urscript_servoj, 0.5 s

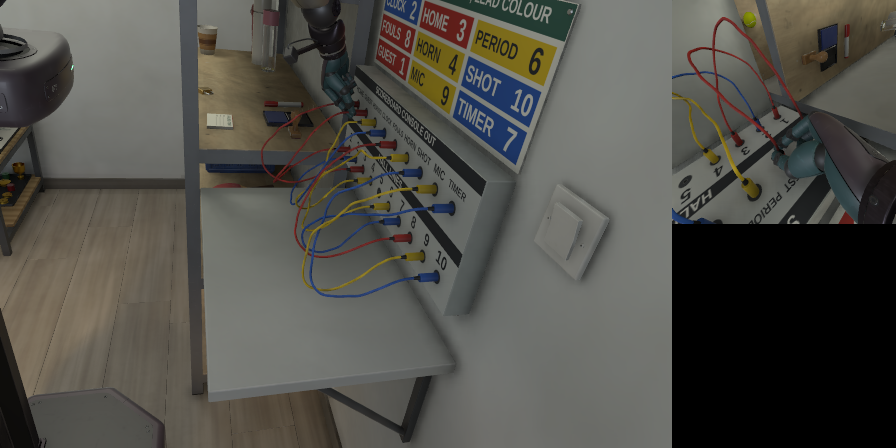R joints -3 62 32 70 -45 29 -69, 702 221 276, 61 -35 -71, -9 86 -51, 0, tips 22 40 123, 23 55 127, 6 44 65, -10 42 57, -22 41 51. Torso joints 947. Base. Camera 350 -807 607, 28 81 -51, 96 -25 13
servoj([-0.0453, 1.0840, 0.5630, 1.2177, -0.7843, 0.4978, -1.1984])
rq_move(255)
set_thumb([0.022, 0.040, 0.123])
set_index([0.023, 0.055, 0.127])
set_middle([0.006, 0.044, 0.065])
set_ring([-0.010, 0.042, 0.057])
set_little([-0.022, 0.041, 0.051])
set_torso([0.947])
set_base([0.000, 0.000, 0.0000])

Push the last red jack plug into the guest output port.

servoj([-0.0837, 0.9083, 0.4790, 1.4720, -0.8100, 0.3838, -1.0388])
rq_move(183)
set_thumb([0.015, 0.018, 0.124])
set_index([0.015, 0.076, 0.125])
set_middle([0.006, 0.044, 0.073])
set_ring([-0.010, 0.040, 0.066])
set_little([-0.021, 0.039, 0.058])
set_base([0.001, 0.000, -0.0013])
